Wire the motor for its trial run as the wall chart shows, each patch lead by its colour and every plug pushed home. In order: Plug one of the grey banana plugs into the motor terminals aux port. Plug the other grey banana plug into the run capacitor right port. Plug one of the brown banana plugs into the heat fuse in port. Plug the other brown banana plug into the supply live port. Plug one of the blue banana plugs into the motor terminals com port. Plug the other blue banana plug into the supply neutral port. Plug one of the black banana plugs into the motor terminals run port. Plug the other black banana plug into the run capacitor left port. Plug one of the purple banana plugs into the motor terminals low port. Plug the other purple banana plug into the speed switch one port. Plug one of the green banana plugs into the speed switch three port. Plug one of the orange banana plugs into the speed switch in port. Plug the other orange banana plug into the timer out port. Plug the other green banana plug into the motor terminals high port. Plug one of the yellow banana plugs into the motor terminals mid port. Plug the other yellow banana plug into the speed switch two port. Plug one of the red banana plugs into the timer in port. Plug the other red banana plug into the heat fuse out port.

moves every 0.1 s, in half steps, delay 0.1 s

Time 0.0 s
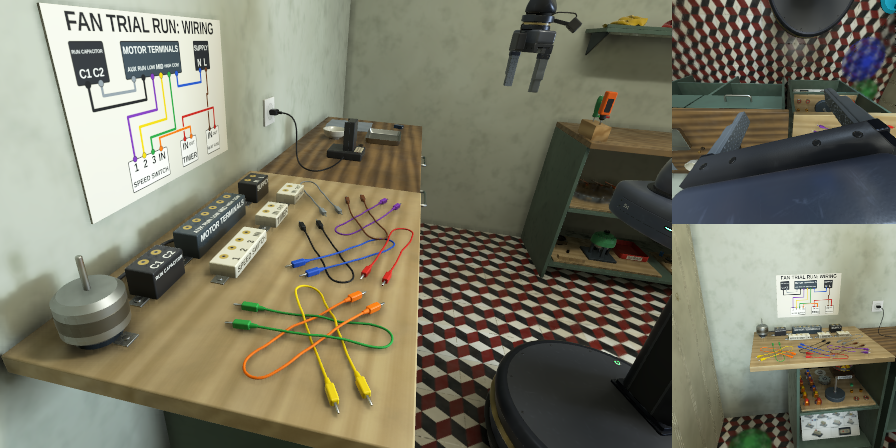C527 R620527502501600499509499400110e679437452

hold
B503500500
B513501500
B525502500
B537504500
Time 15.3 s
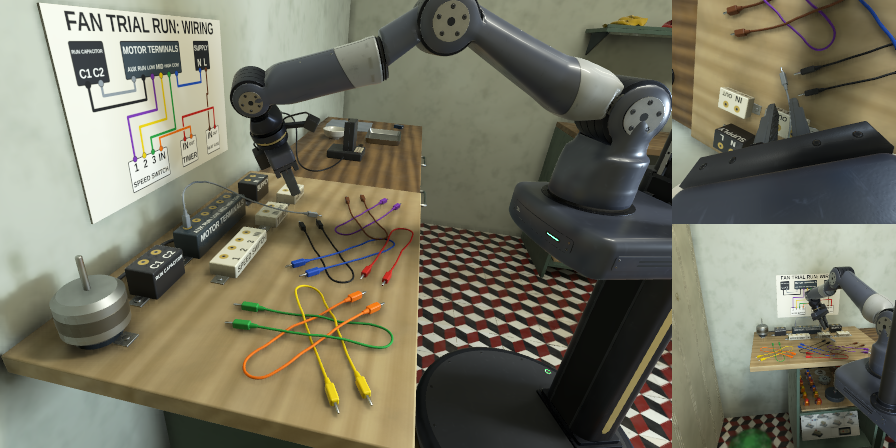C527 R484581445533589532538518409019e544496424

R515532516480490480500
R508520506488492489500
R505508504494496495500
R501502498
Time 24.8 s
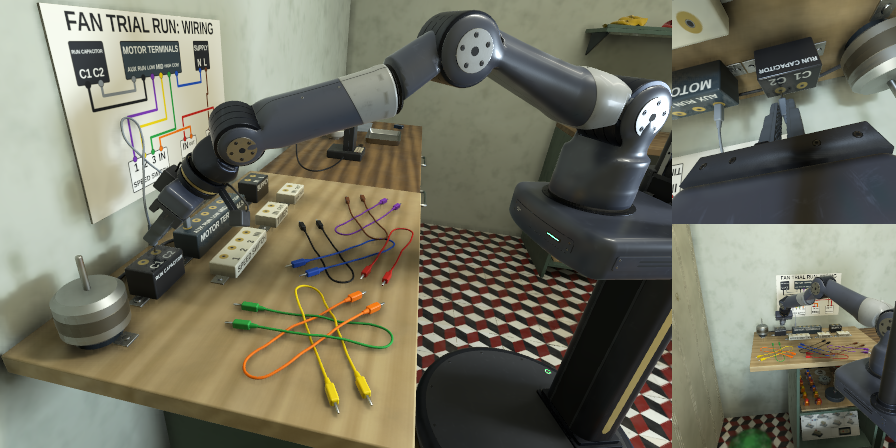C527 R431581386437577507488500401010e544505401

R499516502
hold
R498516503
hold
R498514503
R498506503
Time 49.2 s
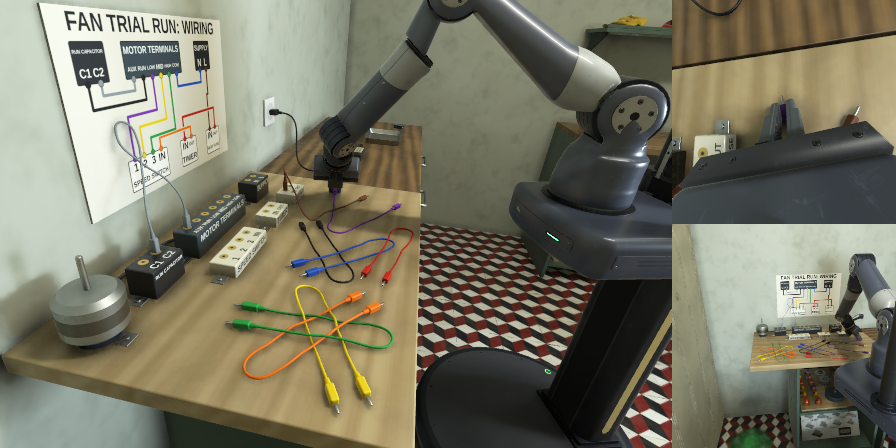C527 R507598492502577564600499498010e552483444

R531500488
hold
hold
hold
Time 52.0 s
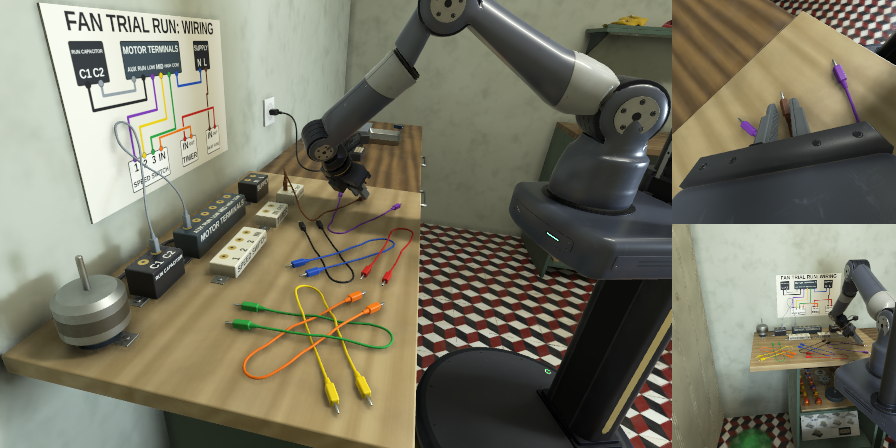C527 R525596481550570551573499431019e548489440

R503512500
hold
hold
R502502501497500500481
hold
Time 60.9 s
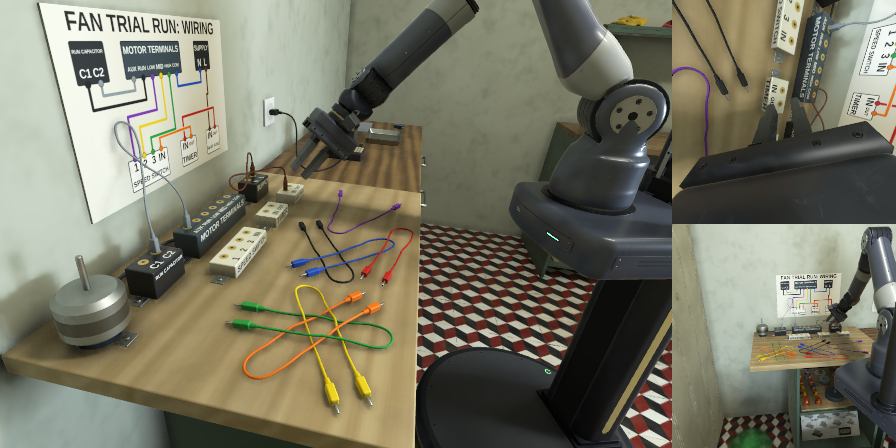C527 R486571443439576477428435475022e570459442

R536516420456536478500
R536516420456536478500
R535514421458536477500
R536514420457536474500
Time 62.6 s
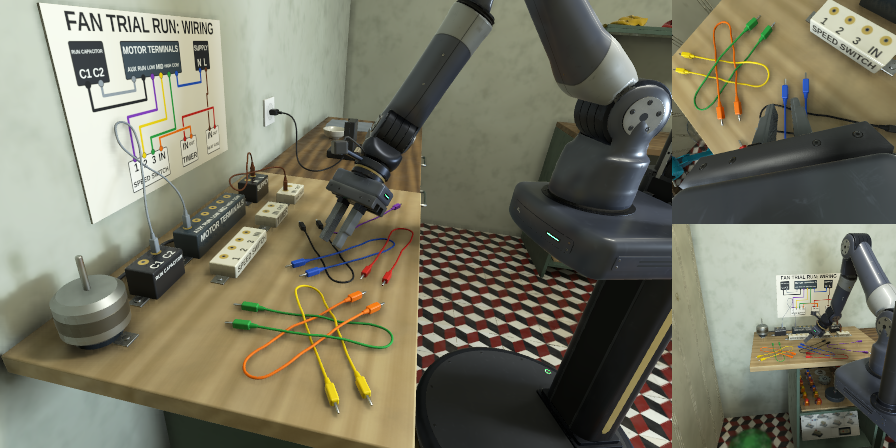C527 R503586398454576454430501571022e563464425

R482520480500502500500
R474534474
R473538473500502500500
R481536482
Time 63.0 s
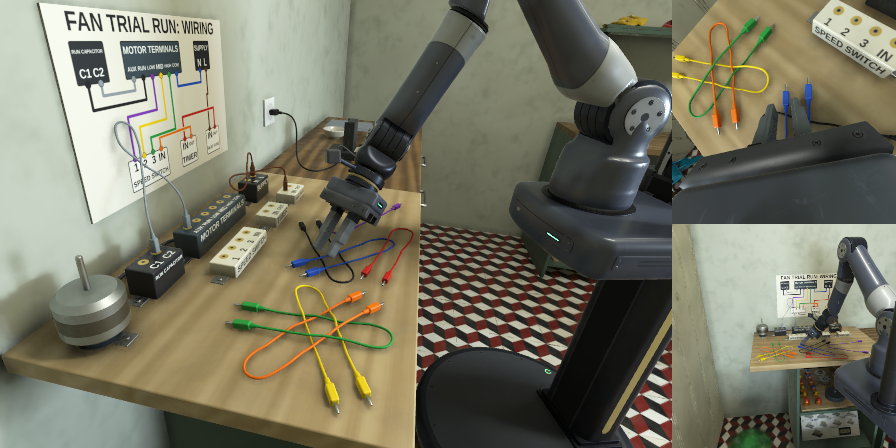C527 R499591395454576454430501572022e559468422

R493530493
R500520500
R502510501
hold
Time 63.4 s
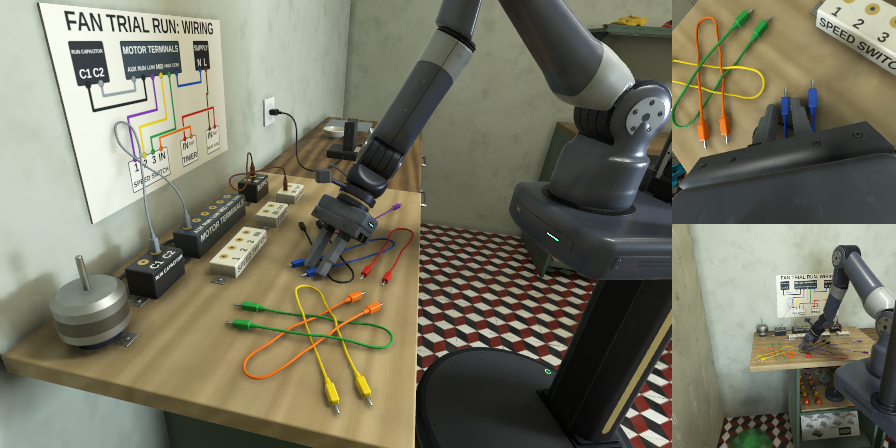C527 R496598392454576455431501572022e555474420

hold
hold
R502500501500500500478
hold
hold
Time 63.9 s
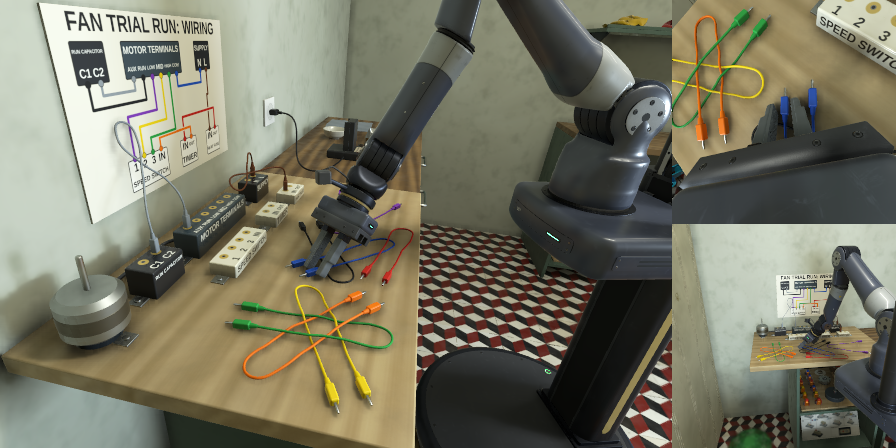C527 R496598392454576455431501572019e554475420

hold
hold
hold
R500476503503494502500
R497452510507486507500
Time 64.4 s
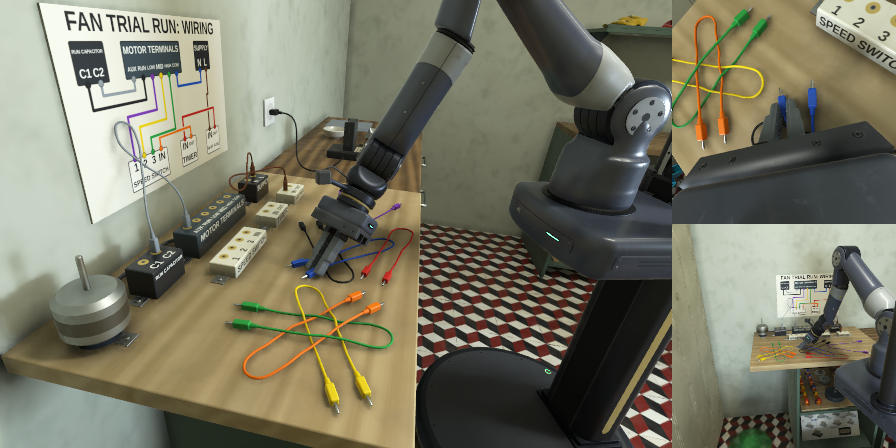C527 R496598392454576455431501572010e554475420

R487442528516474512500
R478448548527462514500
R470460562534458515500
R468472568537460514500
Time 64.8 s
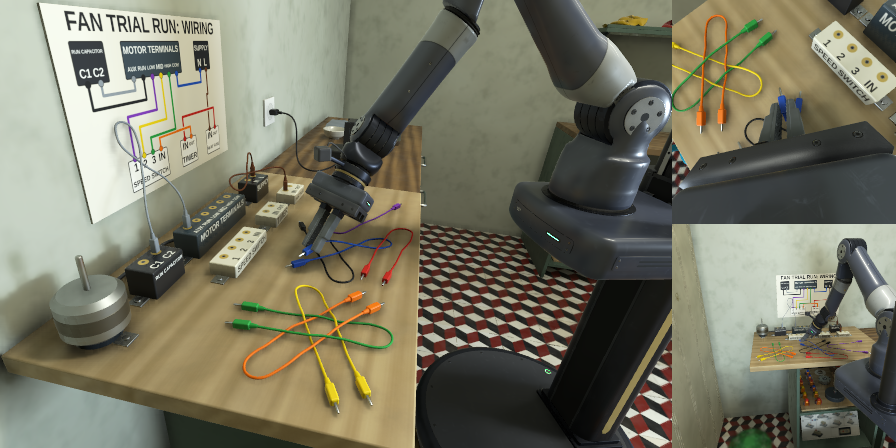C527 R494588398456578456419487557010e560468424

R466478571541460512500
R465480573545460510500
R464480570549462511500
R464480570550464509500
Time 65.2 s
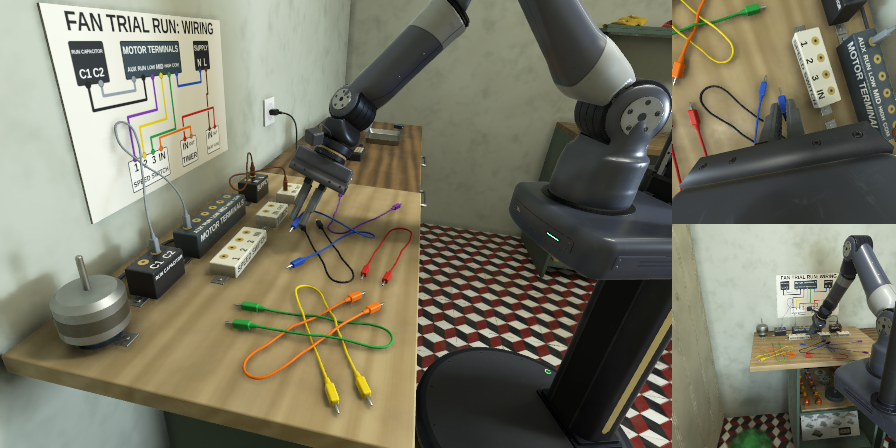C527 R486583413461586467408468523010e561466429

R467480570551464507500
R467482570553466506500
R464482567554468507500
R459482564555468505500
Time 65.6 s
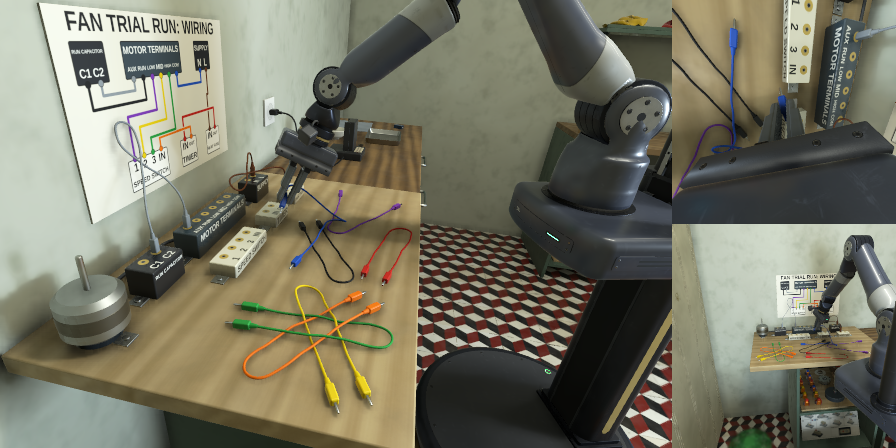C527 R479579428462592491409461484010e561466429

R453484555555468505500
R446486547554468507500
R439490537554468507500
R433494528556468508500
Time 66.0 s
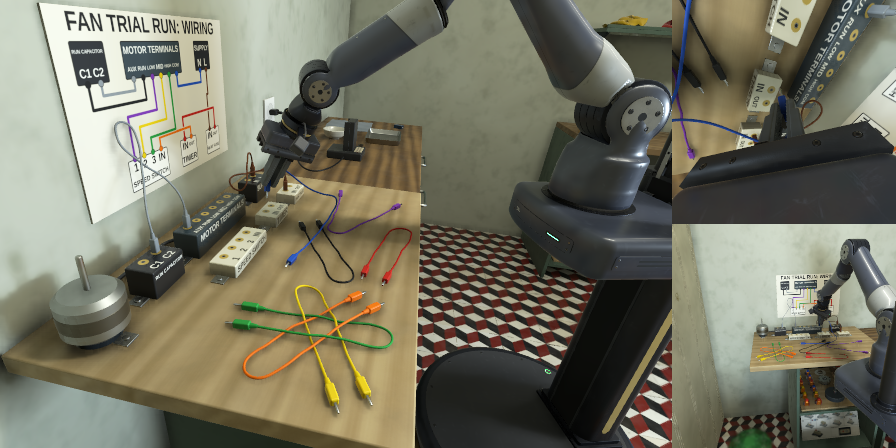C527 R468575441457588519419471449010e558469427

R430496518555468510500
R431498514552470510500
R440502511539478508500
R453508508526486509500
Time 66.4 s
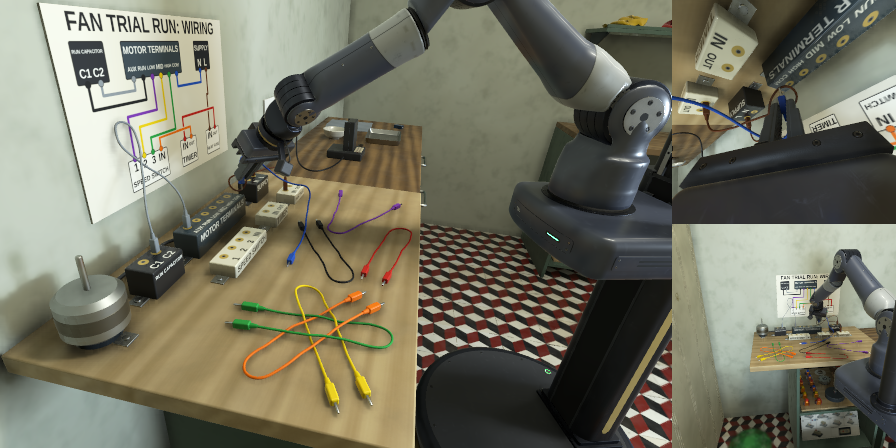C527 R453574446446574540435493425010e551479423

R474510506512492504500
R489510502
hold
R503502500
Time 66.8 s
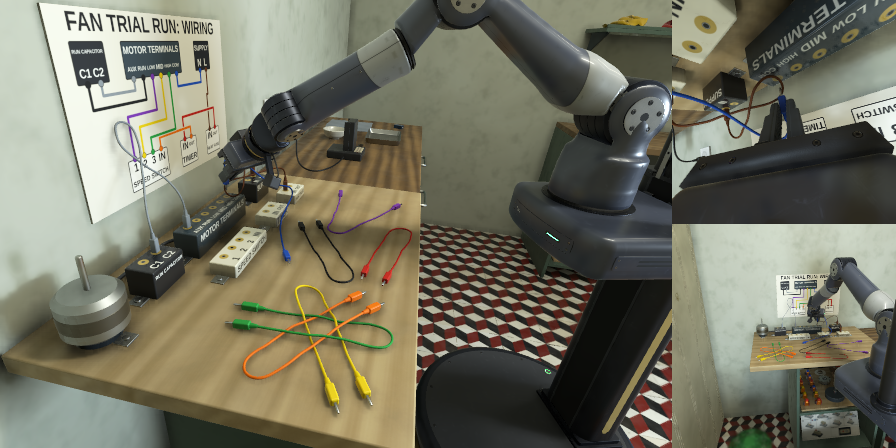C527 R446576448441567545440501420010e548486423

hold
hold
hold
R502474501500500503500
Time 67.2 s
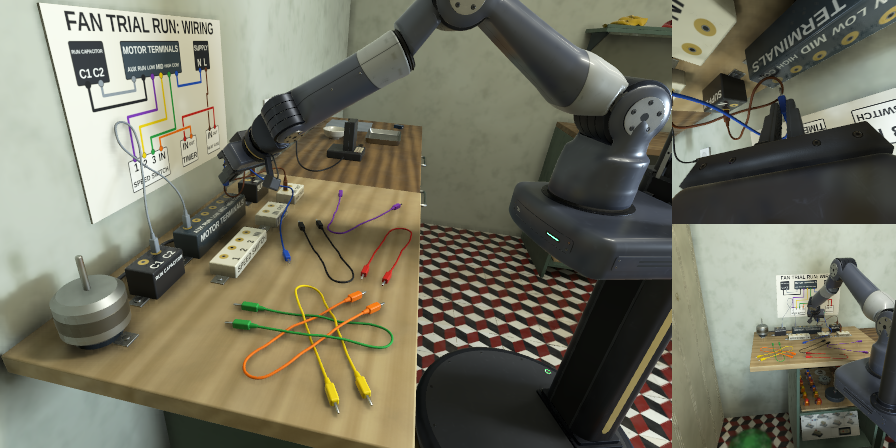C527 R446577447441567545440501420010e548486422

R501454498
R495462489500500500500
R488488482
R483510476
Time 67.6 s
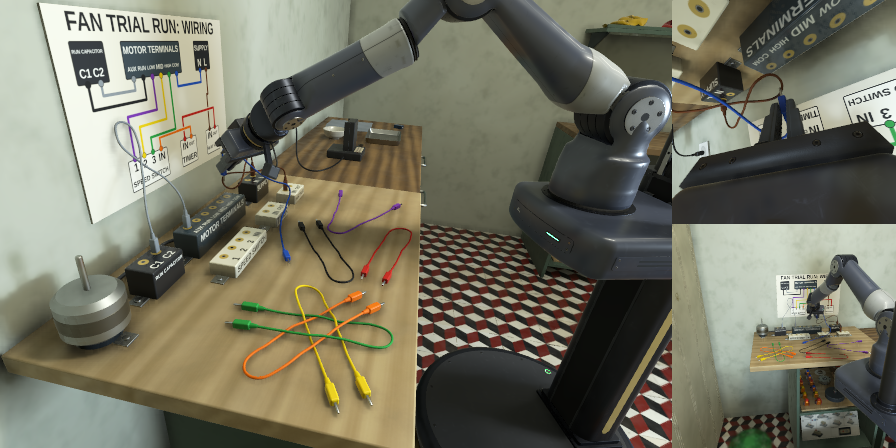C527 R445570446440567545440500420010e549483422

R483524476
R489534485
R498540496
R505530504
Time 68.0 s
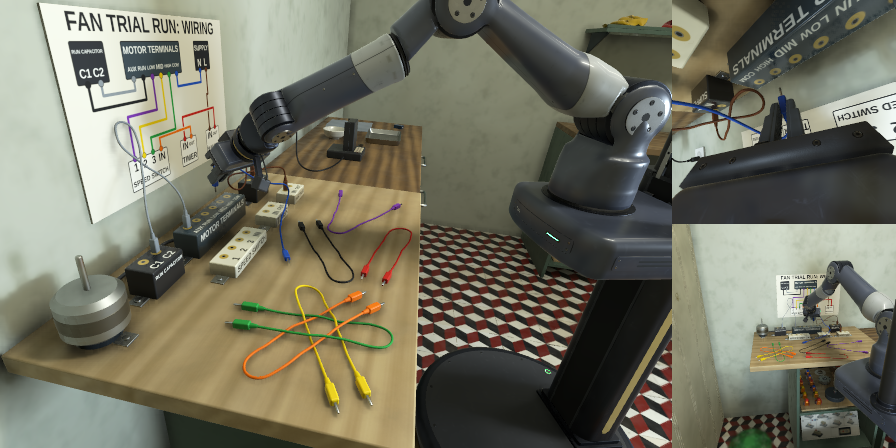C527 R441577442441567545440500420010e547489419

R509514511
R513504517
R516500519
R516500522
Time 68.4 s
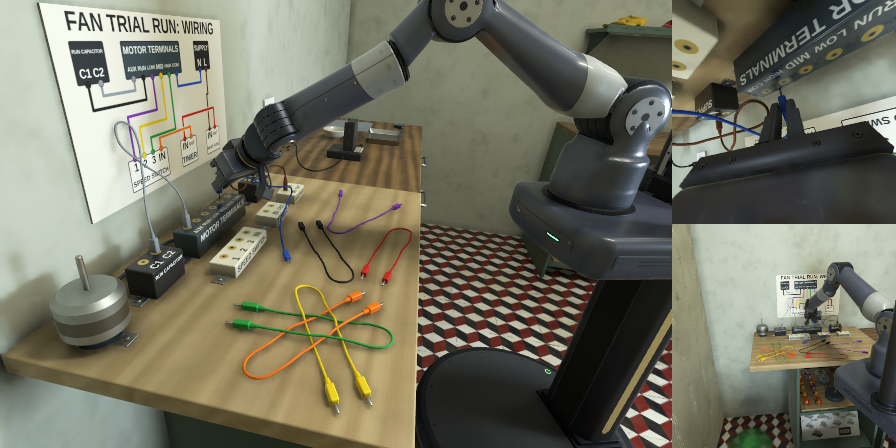C527 R443580444440566545440500420010e546491420

R516500522
R512500514
hold
R502498501
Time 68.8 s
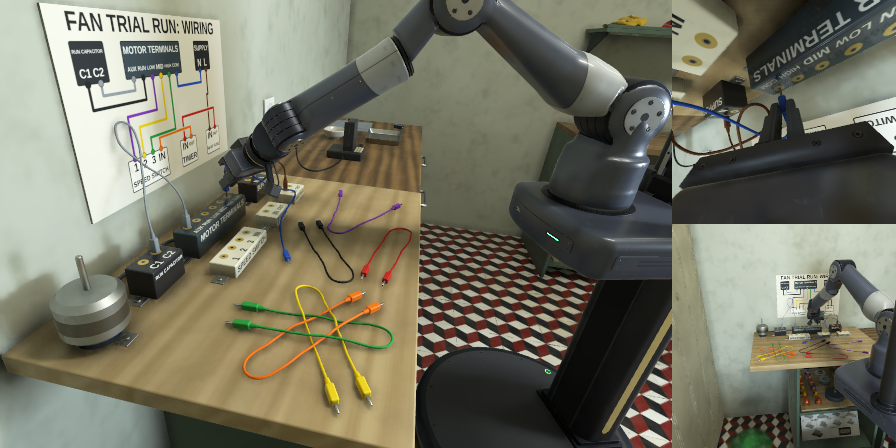C527 R446580447440567545440500420010e547488422

hold
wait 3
R499500502
R499506502
R502512501
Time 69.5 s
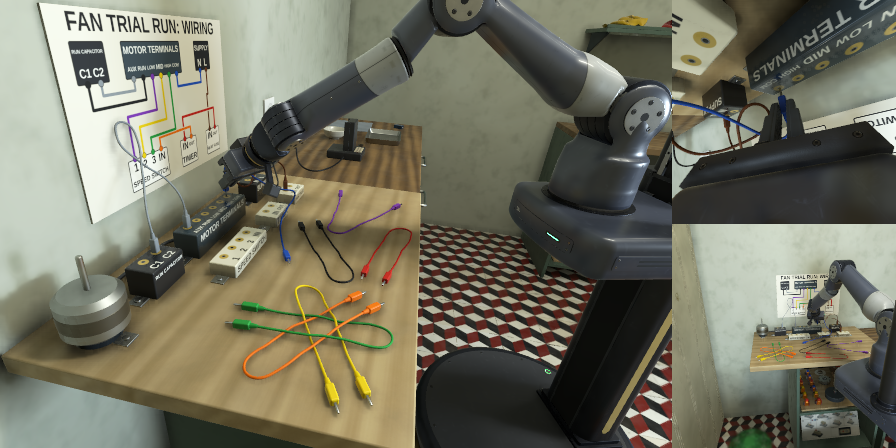C527 R445580447440566545440500420010e547488422

R502514501
hold
R502514501
hold
R502512501
R502506501
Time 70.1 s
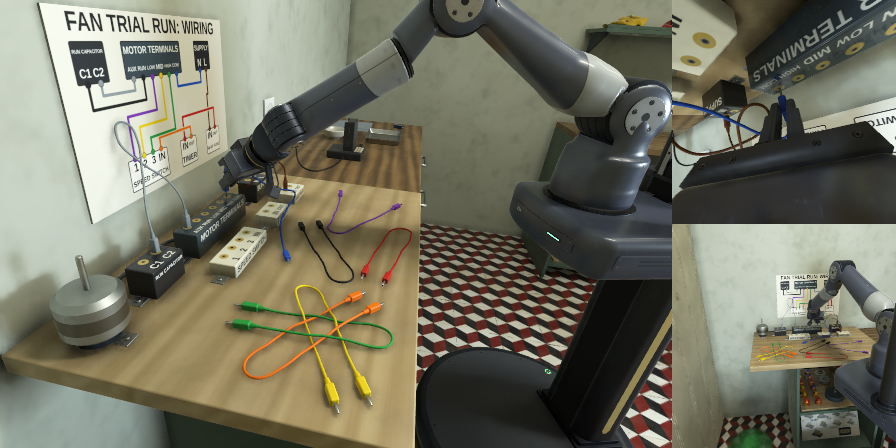C527 R446580447440566546440500420010e547489422

R502498501
R499492502
R498492503
R498500503
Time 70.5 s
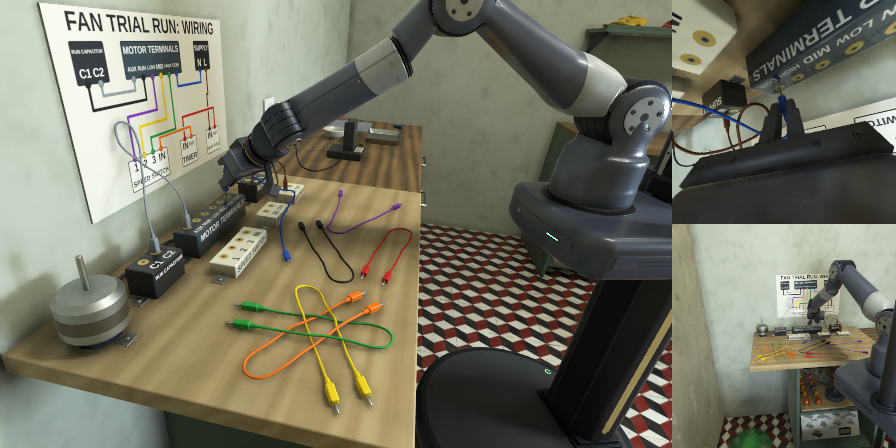C527 R445580448440567545440500420010e547488422

R500506503
R502512501
R502516501
R502518501
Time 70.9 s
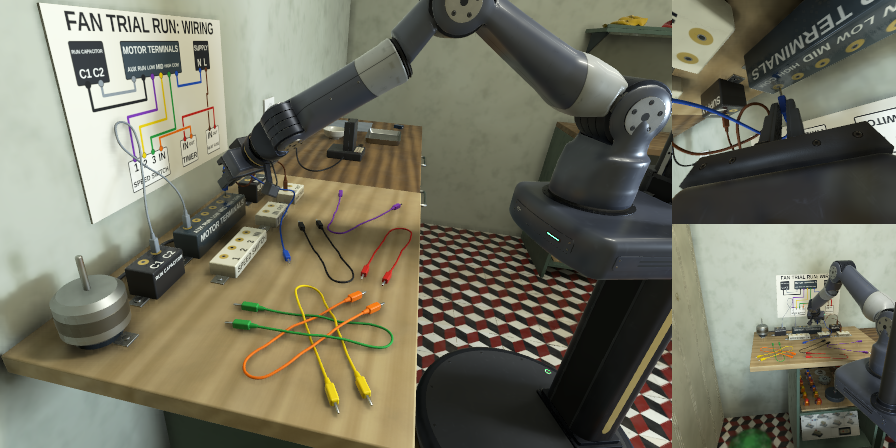C527 R445580448440566545440500420010e546489423

hold
hold
R502508501
R502500501
R500498503
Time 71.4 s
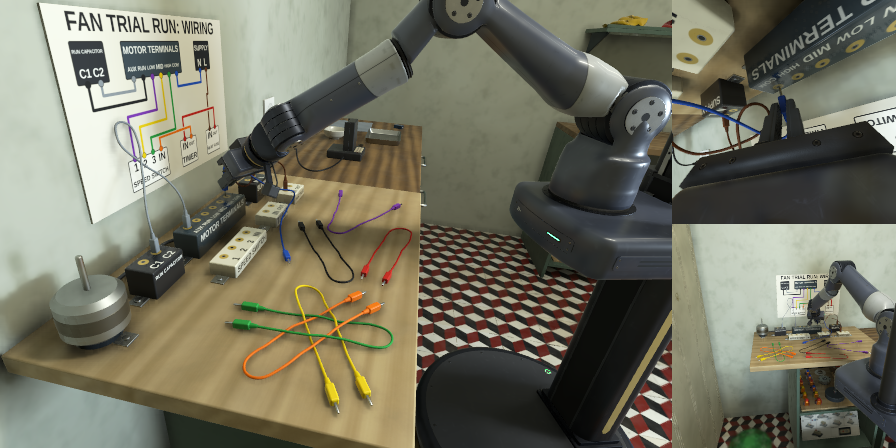C527 R445580448440566545440500420010e546489422

R499498504
R500502503
R502506501
R502512501
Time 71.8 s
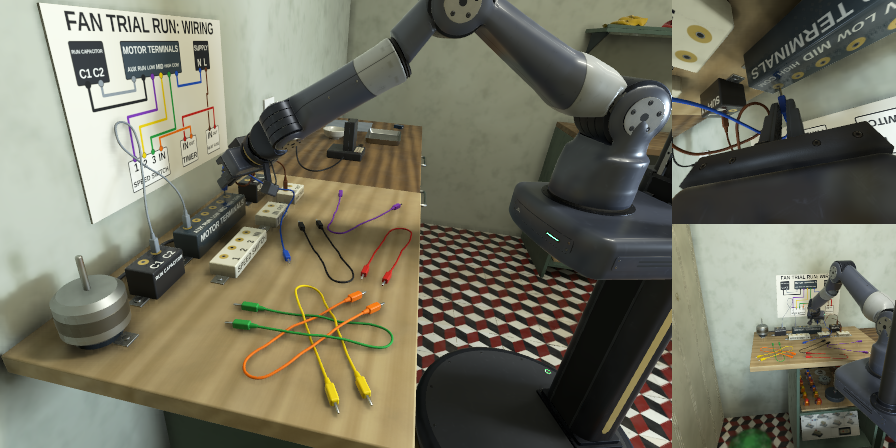C527 R445580448440567545440500420010e546489423

R502516501
R502518501
hold
hold
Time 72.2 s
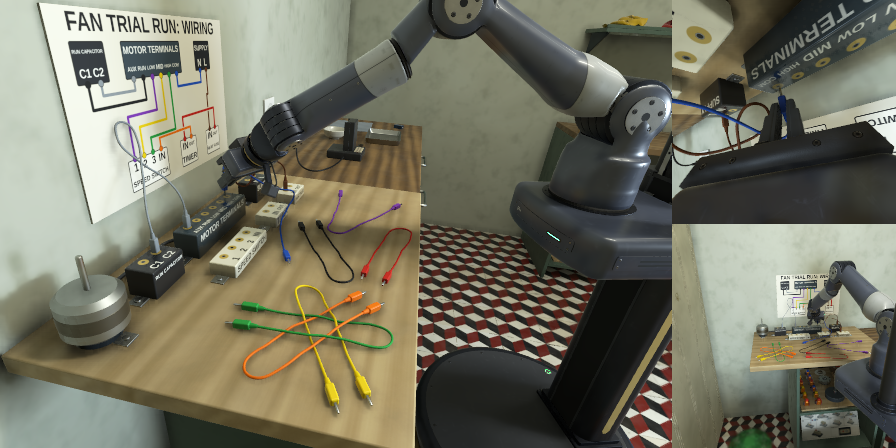C527 R445580448440565546440500420010e546489423

R502508501
R502500501
R507498497
R512498494
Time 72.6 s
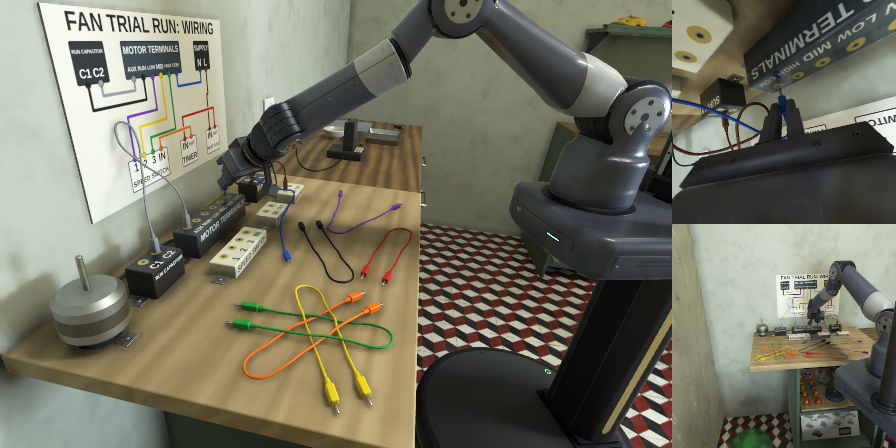C527 R445580448440566545440500420010e546489423

R511502495
R506504499
R503510500
R503514500
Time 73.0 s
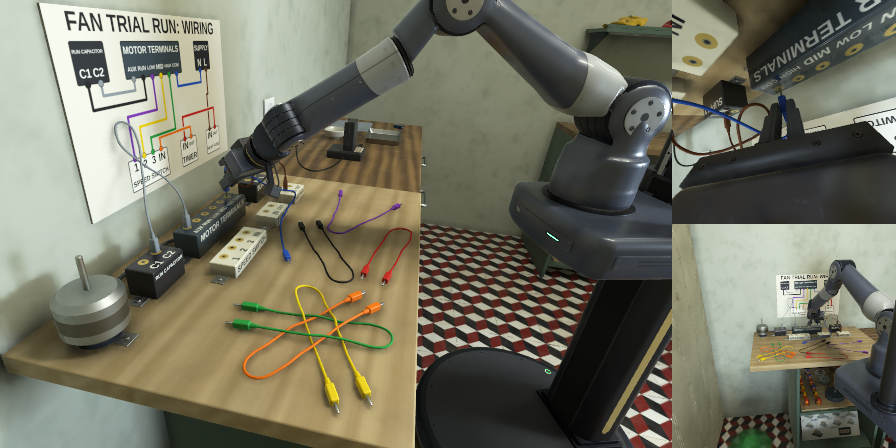C527 R446580447440566545440500420010e547488422

R503512500
hold
hold
R503512500
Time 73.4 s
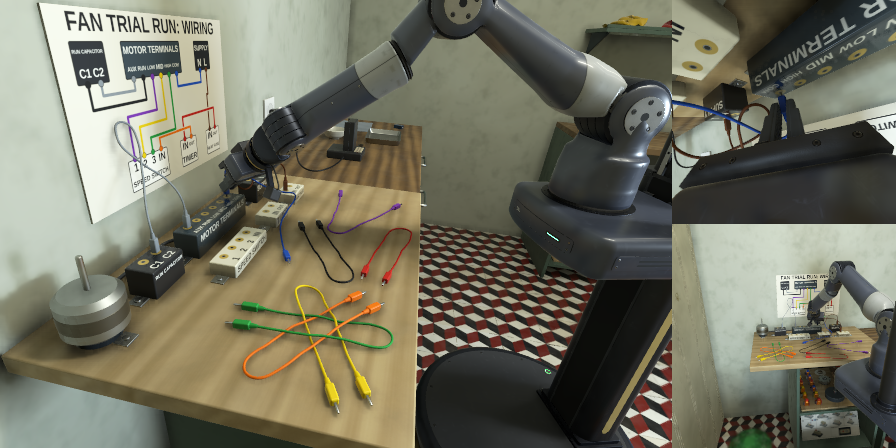C527 R446582447440566545440500420010e546489422

R502520501
R502528501
R502534501
hold
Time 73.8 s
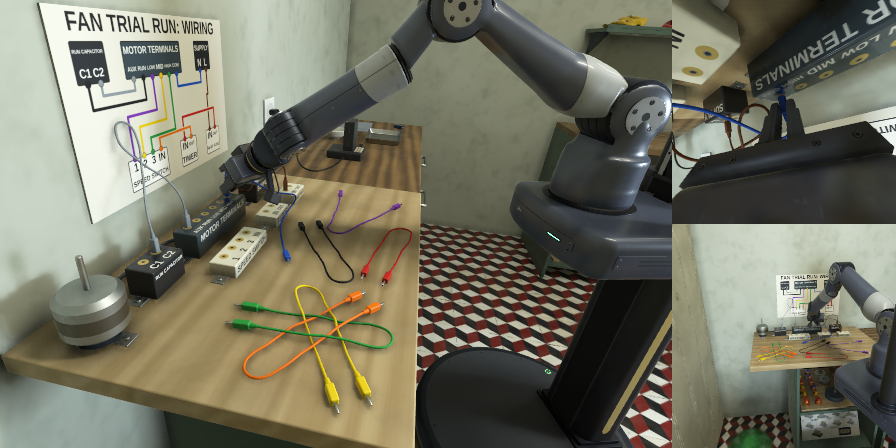C527 R446583447440565546440500420010e546491422

R503526500
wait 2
R503518500
R503510500
R503500500
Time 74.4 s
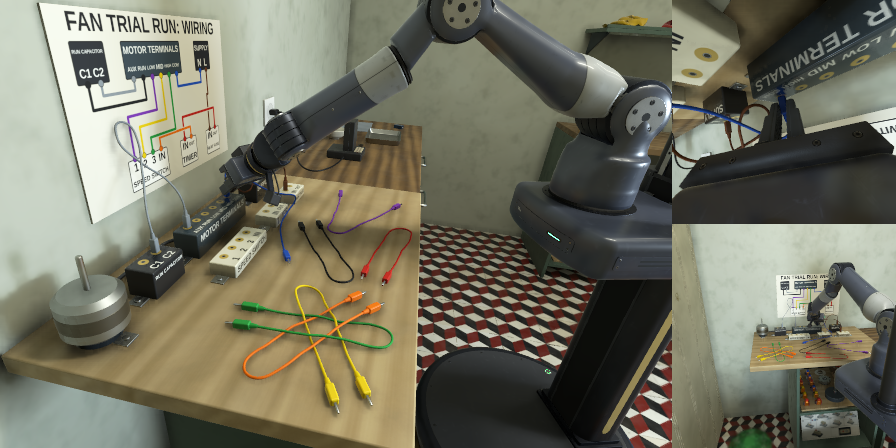C527 R446583447439565546440500420010e546491422

R503494500
R503492500
hold
hold
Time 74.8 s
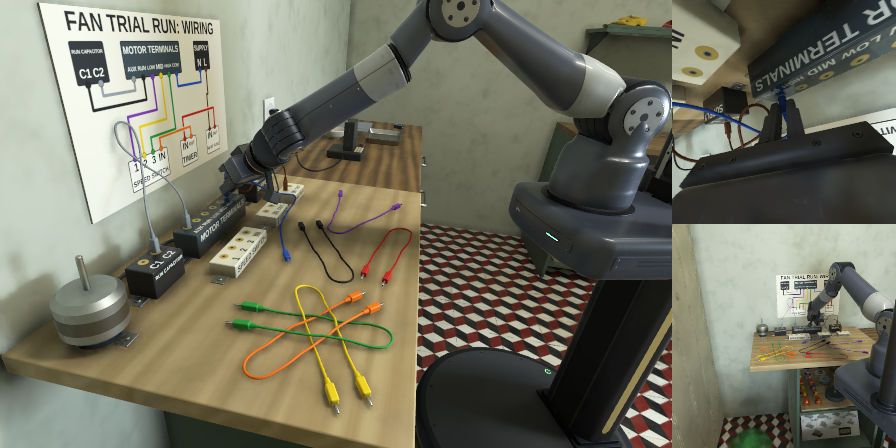C527 R446583448440566545440500420010e546490422

R503498500
hold
hold
hold
R502498501
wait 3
R502498501500500500510
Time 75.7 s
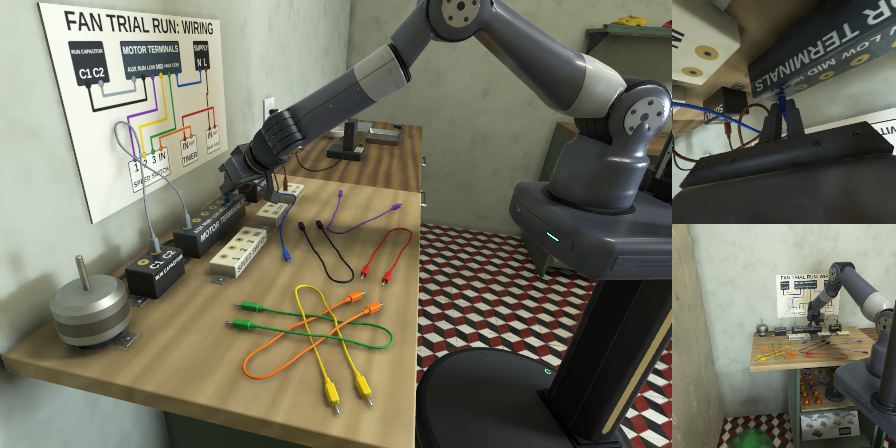C527 R446583448440567545440500420010e546490422

R502498501500500500509
hold
hold
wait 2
R518474488500498500500
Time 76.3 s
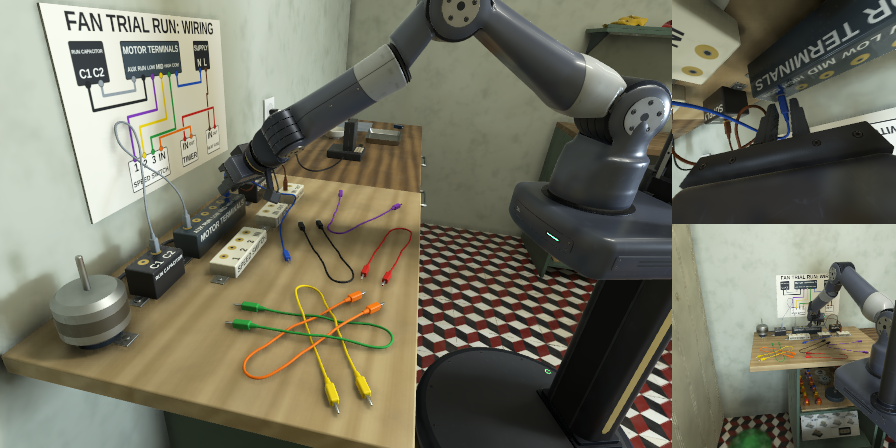C527 R446583448440567545440500420019e546490423

R536448474500500497500
R549432466492510494500
R554436463481524489500
R556452459471536482500
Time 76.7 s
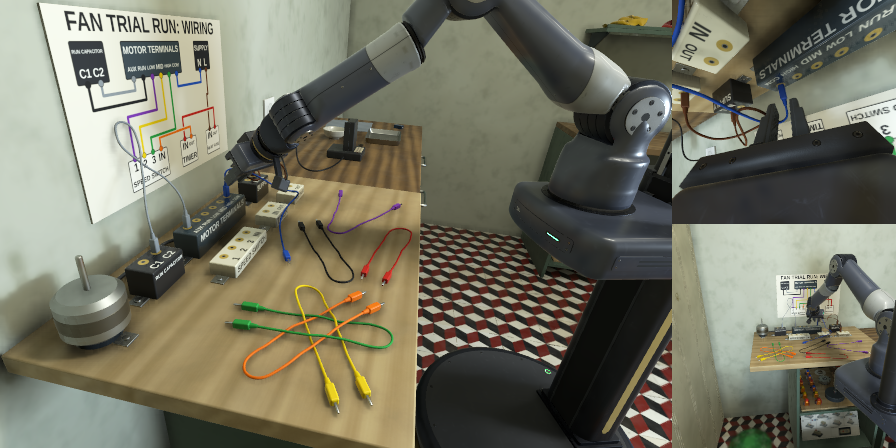C527 R452574443443569545438500421019e551480420

R556476457464540474500
R554498455458538470500
R550514455455532467500
R546526457451528465500
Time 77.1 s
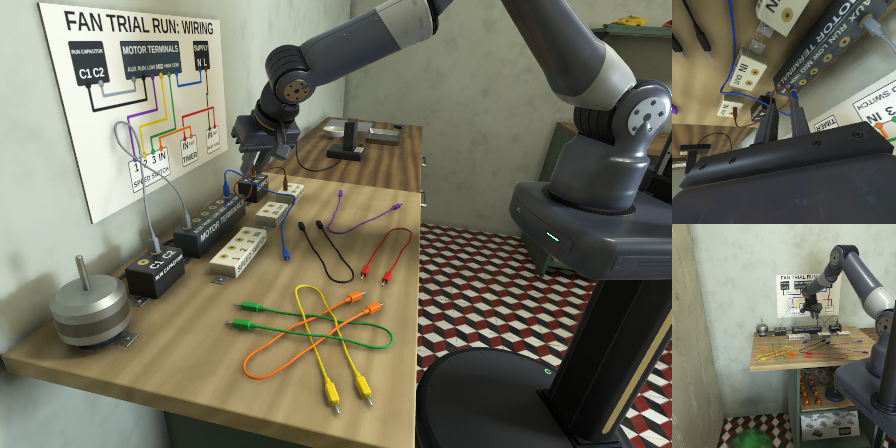C527 R463568433467587537419494442019e555474418

R542530459449524465500
R537530463447520467500
R536530464446516469500
R535532466443512469500
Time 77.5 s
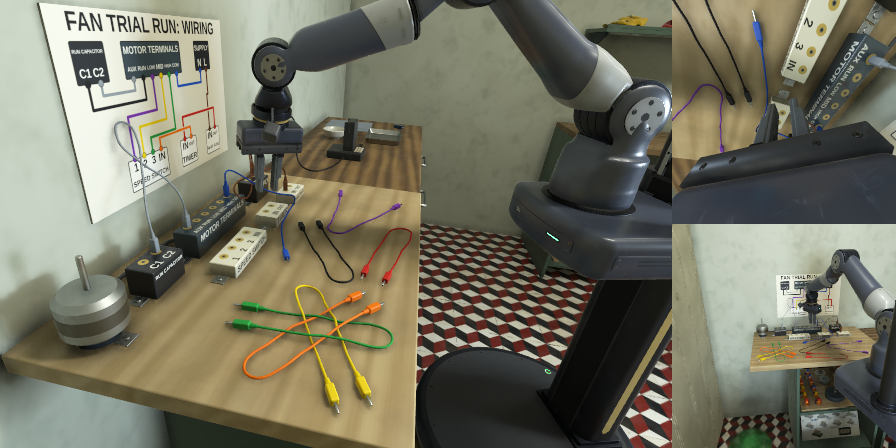C527 R472574424495600506409498459019e552479422

R531532468441510469500
R525536472440508474500
R522538476440506477500
R516532485450504484500
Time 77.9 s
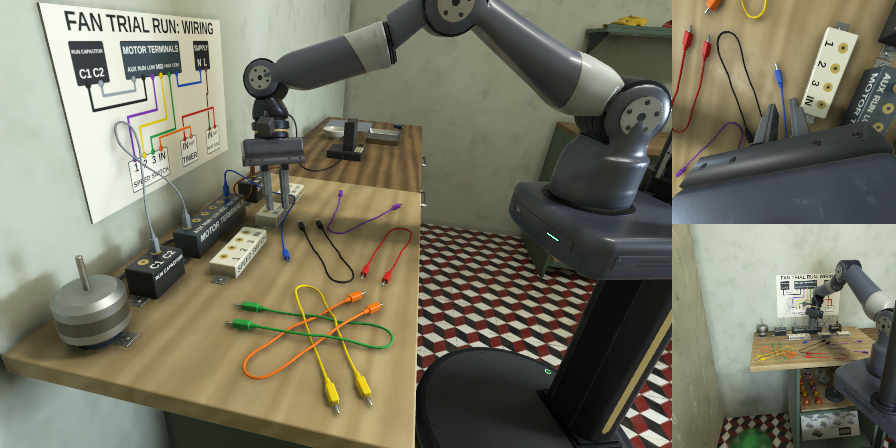C527 R478581417514592464406502467019e546490431

R509524491465504490500
R504512495479502495500
R501506498488502499500
R502502501
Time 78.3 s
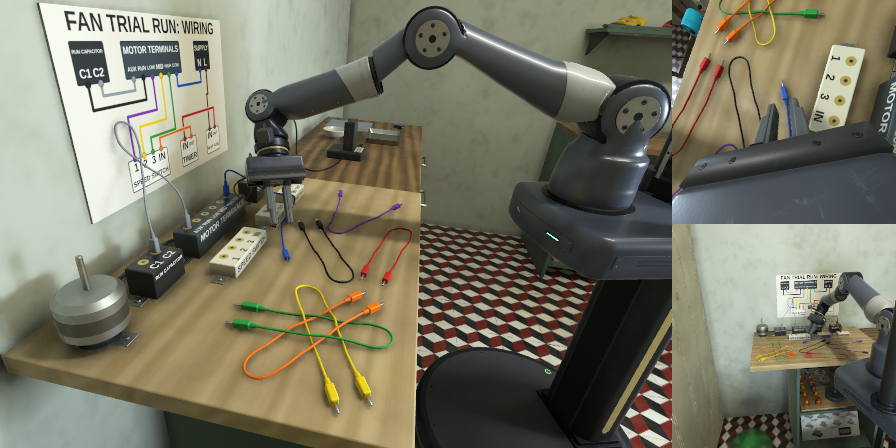C527 R480586414521577440405501468019e543503438

hold
R503500500500500500500
hold
hold
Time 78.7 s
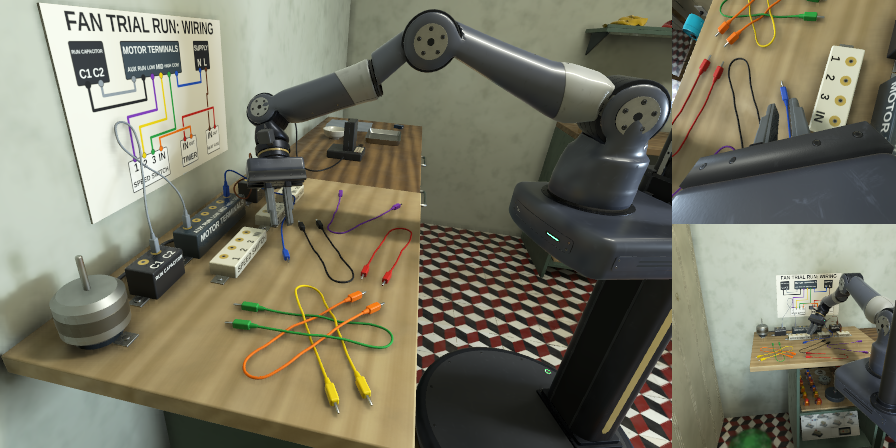C527 R480587414520576438405500469019e543503438

R500498500
hold
hold
R507508487
R510520475500502500500
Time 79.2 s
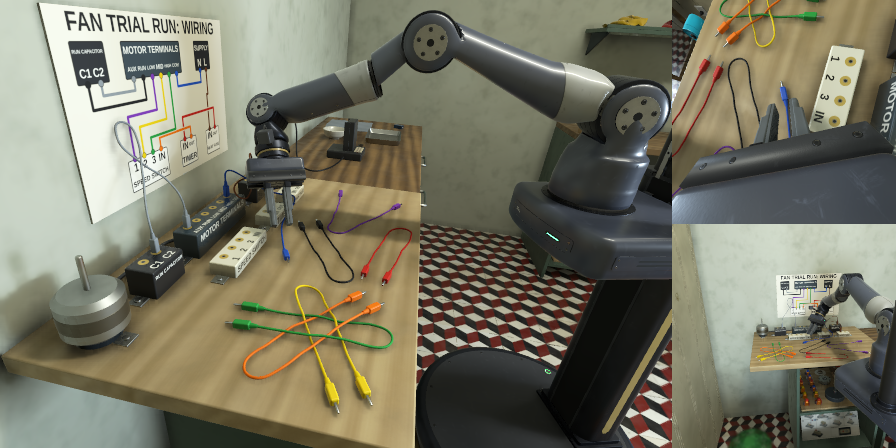C527 R480587414520576438405500469019e543503438

R513532468500504500500
R513538468500504500500
R509536477
R505528489
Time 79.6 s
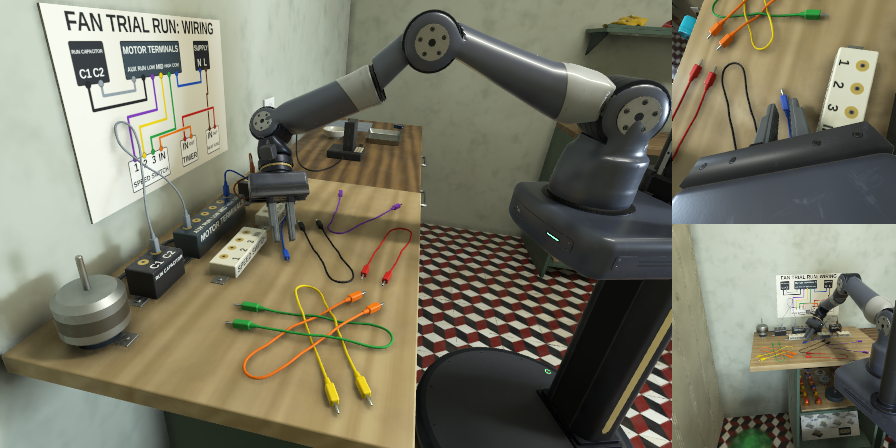C527 R482593408519576438404500471019e542504435

R504518498
R502512501
hold
R502502501
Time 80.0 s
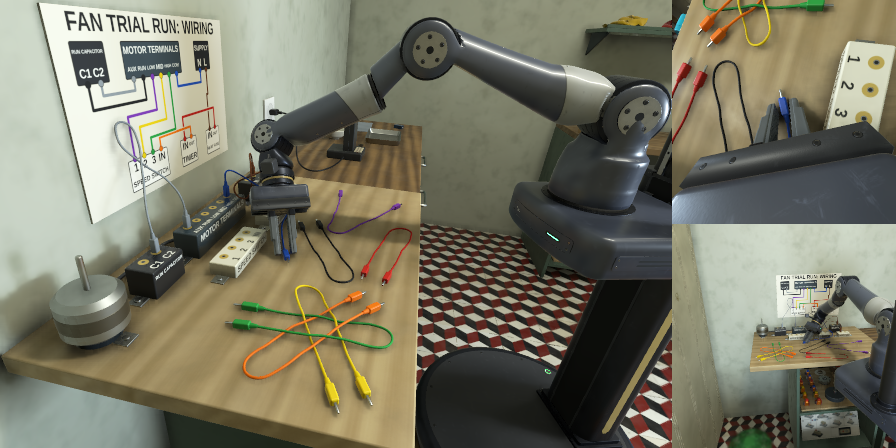C527 R483598406519576438404500471019e541506434

hold
R502502501500500500481
hold
hold
hold
